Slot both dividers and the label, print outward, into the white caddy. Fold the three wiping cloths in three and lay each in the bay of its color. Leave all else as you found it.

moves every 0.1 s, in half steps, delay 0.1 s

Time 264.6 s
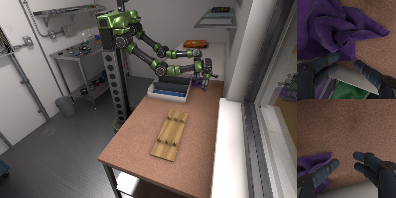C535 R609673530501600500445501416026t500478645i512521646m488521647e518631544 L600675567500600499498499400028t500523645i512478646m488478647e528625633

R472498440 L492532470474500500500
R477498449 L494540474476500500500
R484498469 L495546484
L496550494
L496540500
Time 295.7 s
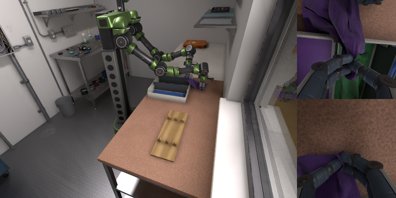C535 R610689550499600498451498413000t500483643i512497643m488499644e517636553 L579666571493598484467483407000t500514642i512503644m488503643e518641640

hold
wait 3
R498496500 L498496502
R498486500 L496492504500500498500
R500468500500498500500 L492484506500500494500
R504448502 L489476511497500492500
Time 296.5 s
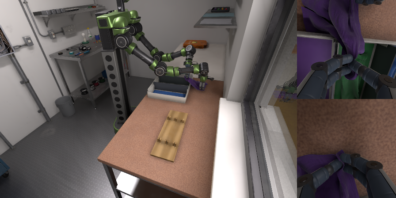C535 R610689550499600497451497413000t500483643i512497643m488500644e517636553 L579666571494598484467483407000t500514642i512503644m488503643e518641640

R506424506500496500500 L485466515497502488500
R509406511500496500500 L483460521497502486500
R511388517500496500500 L484454527497502482500
R509378521500496500500 L482450529495502478500
R508372528500496500500 L482446533494502476500
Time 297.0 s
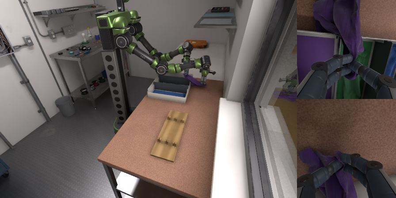C535 R611676551499600498453498412000t500484643i512497643m488500645e520632553 L577660573501598483465484408000t500514642i512503644m488503643e515644642

R506370536502494500500 L482440537492504474500
R505370548502494500500 L483432543492504472500
R504376560502492500500 L483422551490504469500
R505386574502492500500 L482414561490506463500
R504398586502490500500 L482412569487506459500
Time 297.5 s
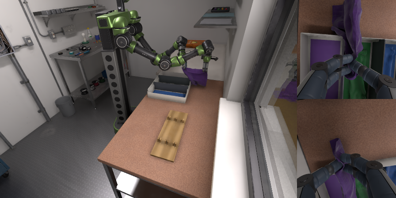C535 R613648558500600498457498410000t500484643i512497643m488500645e527622556 L574647581519595477460486409000t500514642i512503644m488503644e511649646

R504416590502490500500 L481422571487506459500
R502434586500492500500 L482438569488506463500
R502456568500494500500 L483460555490506473500
R501474548 L488476539493504480500
R500488526502498500500 L493488520
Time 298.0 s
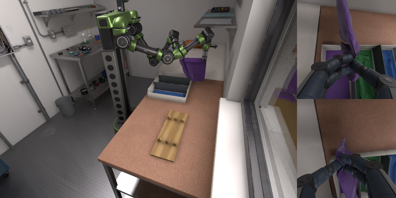C535 R615629577500600499463499407000t500484643i512497643m488500645e532613564 L571630596546582466453490412000t500514642i512503644m488503644e507654653

R499496510
hold
hold
hold
hold
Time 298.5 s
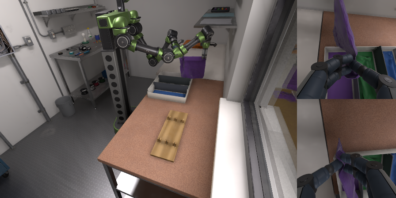C535 R615627580500600500464500407000t500484643i512497643m488500645e532612566 L570628598549580465452491413000t500514642i512503644m488503643e506655655

hold
hold
hold
hold
hold
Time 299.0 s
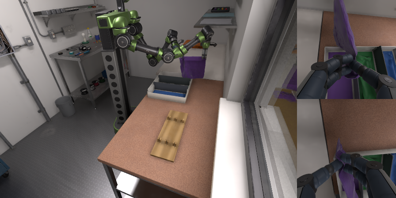C535 R615627580500600500464500407000t500484643i512497643m488500645e532612566 L570628598549580465452491413000t500514642i512503644m488503643e506655655

hold
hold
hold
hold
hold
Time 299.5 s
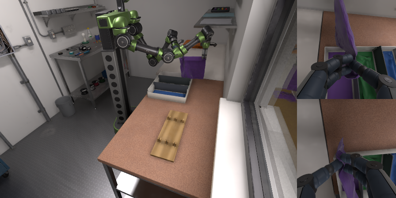C535 R615627580500600500464500407000t500484643i512497643m488500645e532612566 L570628598549580465452491413000t500514642i512503644m488503643e506655655

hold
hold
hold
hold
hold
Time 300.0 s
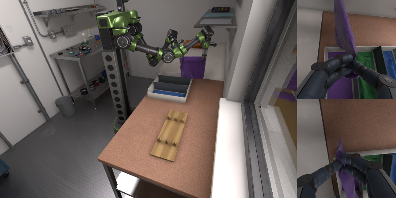C535 R615627580500600500464500407000t500484643i512497643m488500645e532612566 L570628598549580465452491413000t500514642i512503644m488503643e506655655

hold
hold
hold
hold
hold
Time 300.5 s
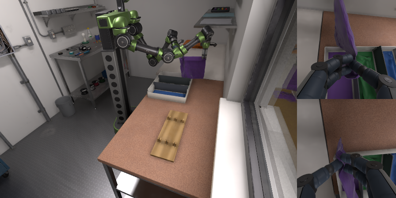C535 R615627580500600500464500407000t500484643i512497643m488500645e532612566 L570628598549580465452491413000t500514642i512503644m488503643e506655655

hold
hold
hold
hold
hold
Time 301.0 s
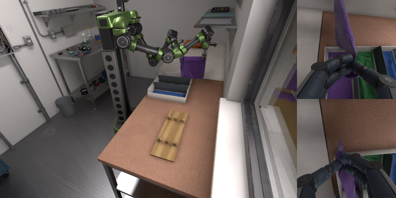C535 R615627580500600500464500407000t500484643i512497643m488500645e532612566 L570628598549580465452491413000t500514642i512503644m488503643e506655655

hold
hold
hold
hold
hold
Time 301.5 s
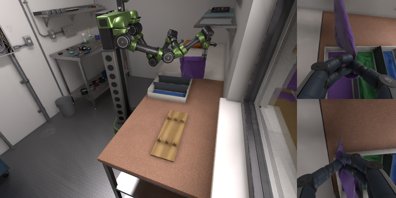C535 R615627580500600500464500407000t500484643i512497643m488500645e532612566 L570628598549580465452491413000t500514642i512503644m488503643e506655655

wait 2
R498496500 L496496500
R498488500e502486500 L496488500e500490502
R498472500e502470500 L496472500e500474502
R498456502e502454500 L498456502e500458502
R496440502e504442500 L496442502e504446500
R496432502e504436500 L496434502e508442497
R498436500e504438500 L496436500e506442498
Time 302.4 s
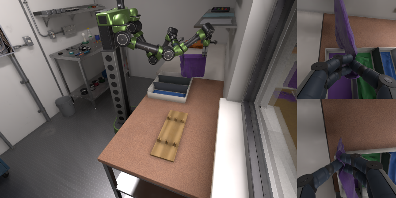C535 R615621580500600500464500407000t500484643i512497643m488500645e533606566 L570622598549580465452491413000t500514642i512503644m488503643e506649655

R498444500e502440500 L498442500e502446500
R498446500e502442500 L498446500e500446502
R498444500e502442500 L498444500e500446502
R498444500e502442500 L496444502e500446502
R498444500e502442500 L496444502e500446502
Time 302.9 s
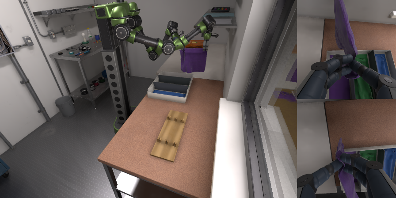C535 R615608580500600500464500407000t500484643i512497643m488500645e533594566 L570609598549580465452491413000t500514642i512503644m488503643e507637655

R498444500e502442500 L496446502e500446502
R498450500e500444500 L498450500e496450502
R498462500e498452500 L498462500e492456505
R498478500 L496478500
hold
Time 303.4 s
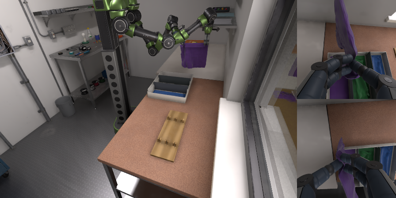C535 R615597580500600500464500407000t500484643i512497643m488500645e533583566 L570598598549580465452491413000t500514642i512503644m488503643e506626655

hold
hold
hold
hold
hold
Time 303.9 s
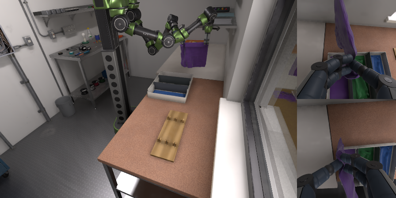C535 R615596580500600500464500407000t500484643i512497643m488500645e532581566 L570598598549580465452491413000t500514642i512503644m488503643e506625655

hold
hold
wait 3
B495501500
B484505500
R494496502 B468510499
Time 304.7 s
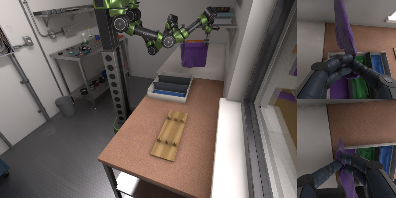C535 R615597580499600500464500407000t500484643i512497643m488500645e532581566 L570598599549580465452491413000t500514642i512503644m488503643e505625655

B455514499
B447516499
B446516499
B451515498
L510504497500500500500 B461512499
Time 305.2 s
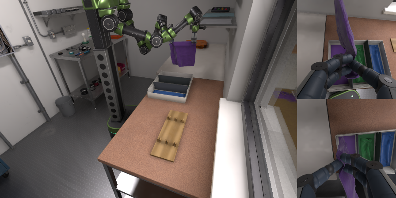C535 R589595591500600500464500407000t500484643i512497643m488500645e511582575 L544597610549579464451491413000t500514642i512503644m488503643e484625665

B477507500
L510504495
hold
hold
hold
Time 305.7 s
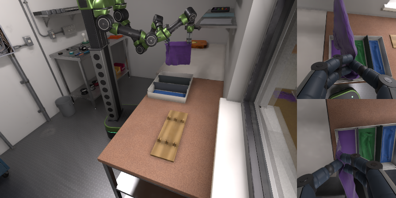C535 R584597594499600500463500407000t500484643i512497643m488500645e501581580 L539598612549580465451491413000t500514642i512503644m488503643e474624670

hold
hold
hold
hold
hold
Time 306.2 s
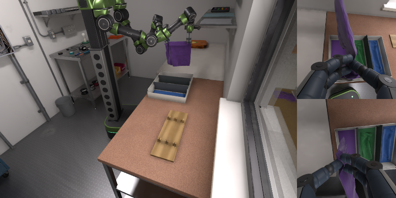C535 R583596594500600500463500407000t500484643i512497643m488500645e500581580 L538597613549579464451491413000t500514642i512503644m488503643e474625669

hold
hold
hold
hold
hold
